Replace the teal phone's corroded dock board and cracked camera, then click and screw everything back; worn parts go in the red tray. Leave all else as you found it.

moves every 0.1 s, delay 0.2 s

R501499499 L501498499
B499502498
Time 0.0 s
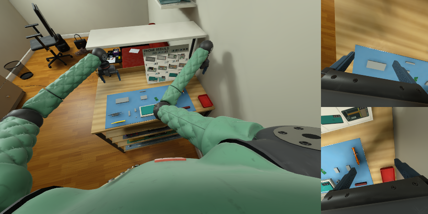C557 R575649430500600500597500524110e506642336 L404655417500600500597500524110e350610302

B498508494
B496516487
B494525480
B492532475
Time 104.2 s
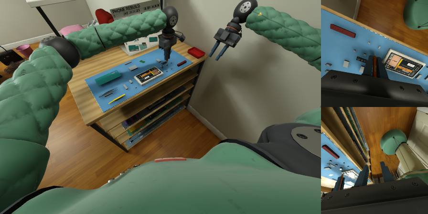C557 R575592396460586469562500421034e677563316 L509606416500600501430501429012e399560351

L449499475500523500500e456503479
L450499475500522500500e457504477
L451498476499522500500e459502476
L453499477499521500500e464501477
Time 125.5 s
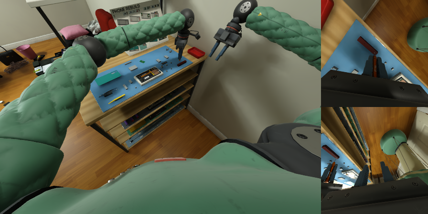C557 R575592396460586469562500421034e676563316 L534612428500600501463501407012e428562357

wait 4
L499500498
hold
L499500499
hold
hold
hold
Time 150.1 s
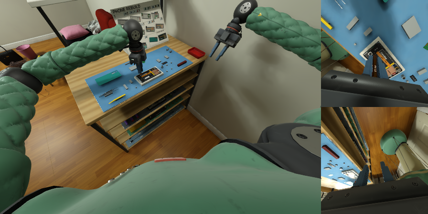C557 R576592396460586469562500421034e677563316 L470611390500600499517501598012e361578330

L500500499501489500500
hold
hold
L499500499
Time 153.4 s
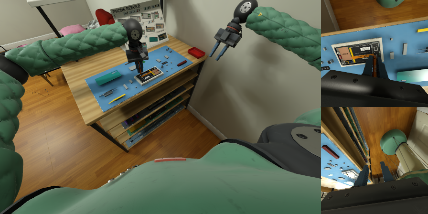C557 R576592396460586469562500421034e677563316 L470610390500600500402500481012e359564330

L500499498500556500500
L500499498500553500500e503496503
L499499499500536500500
L499498499500518499500
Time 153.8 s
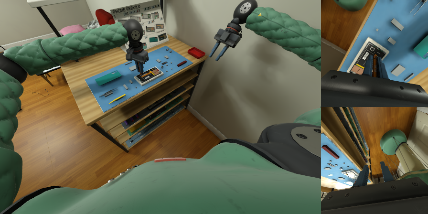C557 R576593396460586469562500421034e677563316 L470610390500600500419500559012e359562330

L499497499500507499500
L499498498500502500500
hold
L500499499
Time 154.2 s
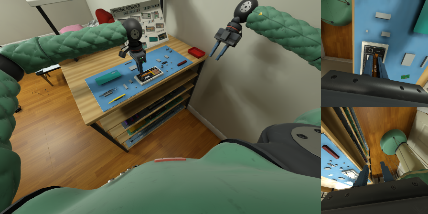C557 R576592396460586469562500421034e677563316 L470610390501600500445500583012e358560330

hold
hold
L499500498500499500500
L499502498500494500500
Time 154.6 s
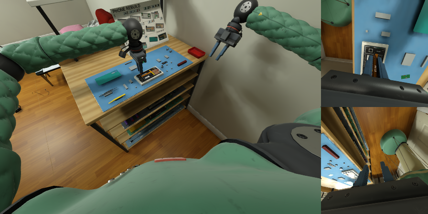C557 R576592396460586469562500421034e677563316 L470610390500600500445500583012e358560330

L499501499500476500500
L499500499500456500500
L499500499500446500500
L499500499500444500500e504506502
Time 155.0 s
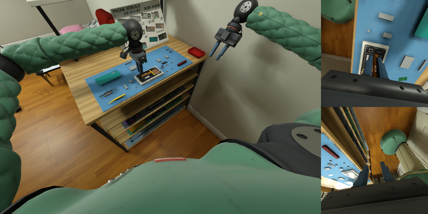C557 R576592396460586469562500421034e677563316 L470610390500600500432500574012e358561330

L499500499501445500500
L499500499501444501500
L499500499500445500500e505506503
L499500499500444500500
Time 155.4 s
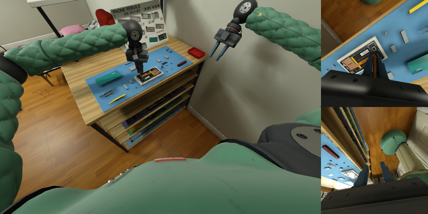C557 R576593396460586469562500421034e677563316 L470611390500600500400500501012e358564330

L499500499500445500500
L500500499500445500500
L500500499500446500500e505506503
L500500499500445500500
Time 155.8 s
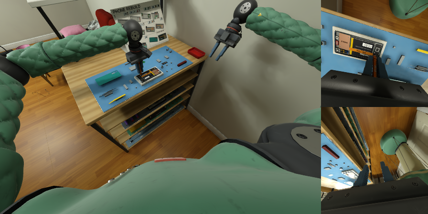C557 R576592396460586469562500421034e677563316 L469611390500600500432500427012e359566330

L500500499500445500500
L500500498500444500500
L499501498500445500500e503508501
L499500498500444500500
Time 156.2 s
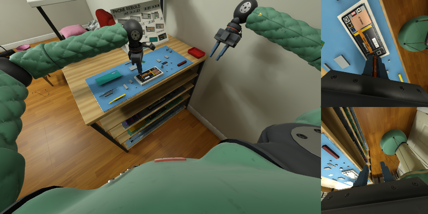C557 R576592396460586469562500421034e677563316 L470611390499600499508500400012e359568330

L500500499500445500500
L500501499500446500500e504507502
L500501499500444500500
L500501499500445500500
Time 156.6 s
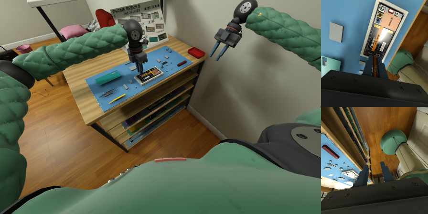C557 R576592396460586469562500421034e677563316 L470611390500600499578500437012e360570330

L500501499500444500500
L500501499501444500500
L500501499501444500500e504510501
L499501499500446499500
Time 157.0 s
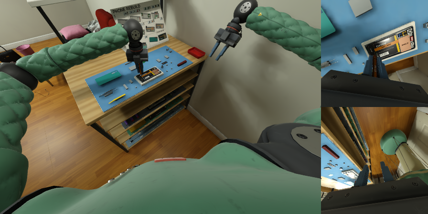C557 R576592396460586469562500421034e677563316 L470610390500600499599501515012e360573330

L499501499500444499500
L499501499500445500500e505511501
L500501499500444500500
L500501499500448500500
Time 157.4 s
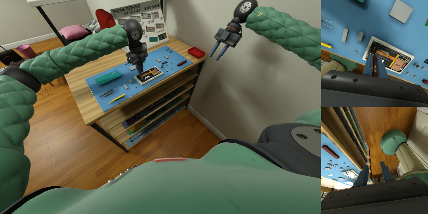C557 R576592396460586469562500421034e677563316 L470610390500600499556500583012e361577330

L499501499501460500500
L499501499500477500500
L499501499500490500500
hold
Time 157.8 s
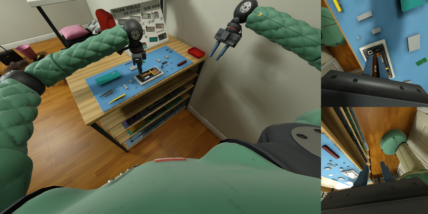C557 R576592396460586469562500421034e677563316 L470610390500600500485500599012e362580329

hold
L499499499500504500500
L499497499500511500500e501495502
L499497499500529500500
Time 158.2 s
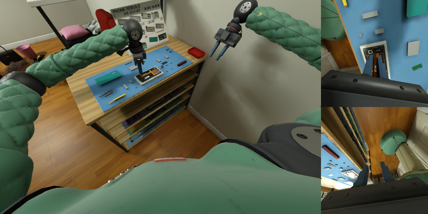C557 R576592396460586469562500421034e677563316 L470610390500600500476500597012e362581329

L500497499501546500500
L500498498500553500500
L499498498500555500500e501491503
L499499499500554499500
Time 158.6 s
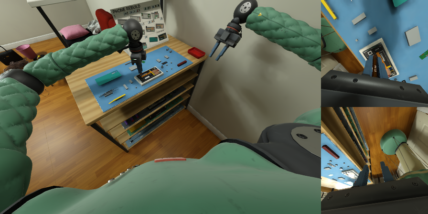C557 R576592396460586469562500421034e677563316 L470610390500600500516500599012e362578329

L499498499500555499500
L499498498500555500500
L499498498500555500500e502492503
L499499499500555500500
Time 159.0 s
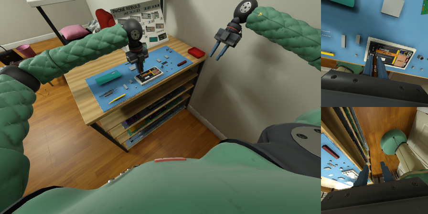C557 R576592396460586469562500421034e677563316 L470610390500600500584500555012e361575329

L499498499500555500500
L499499499500554500500
L499499499500556499500e501494502
L499499499500556499500
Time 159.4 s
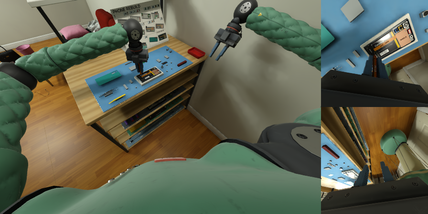C557 R576592396460586469562500421034e677563316 L470610390500600499597500476012e360572330

L499498499501554500500
L500498499501554500500
L500498499500554500500e503495503
L499499499500555500500
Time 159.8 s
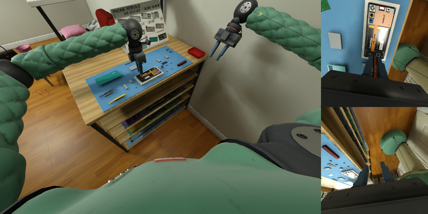C557 R576592396460586469562500421034e677563316 L470610390500600500547500412012e359569330

L499499499500554500500
L499498499500556500500
L500497499500556500500e503496503
L500498499500555499500
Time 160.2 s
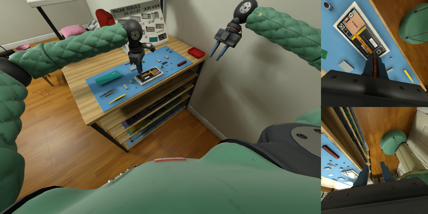C557 R576592396460586469562500421034e677563316 L469611390500600500468499405012e359567330

L500499499500556499500e502497502
L499499499500555500500
L499498499501556500500
L500498499501555499500e504497503
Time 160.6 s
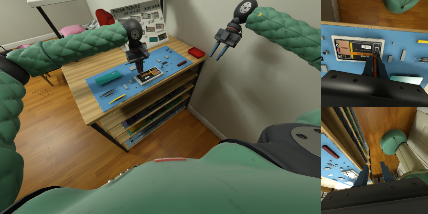C557 R576592396460586469562500421034e677563316 L470610390500600499408500460012e359564330

L500499499500554499500
L499498499500555500500
L499499498500552500500
L500498499500537500500
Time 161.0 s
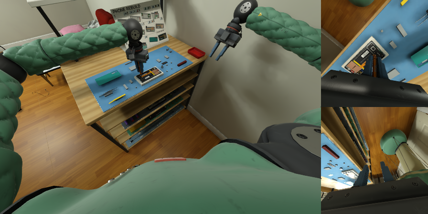C557 R576592396460586469562500421034e677563316 L470610390500600500408500540012e359562330

L500499499500519500500e502499502
hold
hold
L499498499500500500500
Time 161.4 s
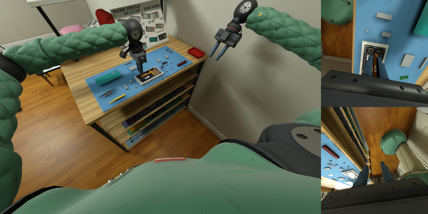C557 R576592396460586469562500421034e677563316 L470610390500600500443500582012e359561330

hold
L500499498
L500500498500499499500
L500502499500495499500
L499501499500477500500
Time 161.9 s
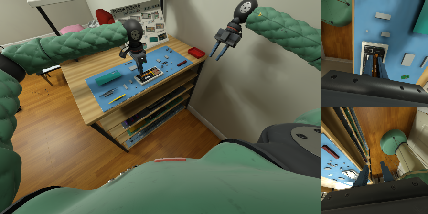C557 R576592396460586469562500421034e677563316 L470610390500600500444500583012e359561330

L499500499500458501500
L499500499500448500500e505506503
L499500499500446500500
L499500499501447500500
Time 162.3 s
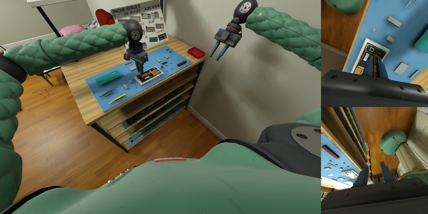C557 R576592396460586469562500421034e677563316 L470611390500600500414500552012e359563330

L499500499501447501500e505506503
L499500499500446500500
L499500499500445500500
L499500499500445500500e504506502
